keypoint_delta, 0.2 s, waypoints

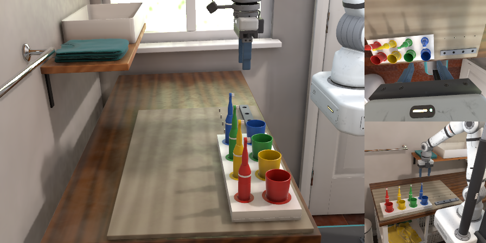R 155 292 1065, -1 100 0, -1 0 100, 60. Base. Camera 570, -2 40 92, 100 4 0

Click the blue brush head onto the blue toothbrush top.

R516484500501500501501500501 B500500500
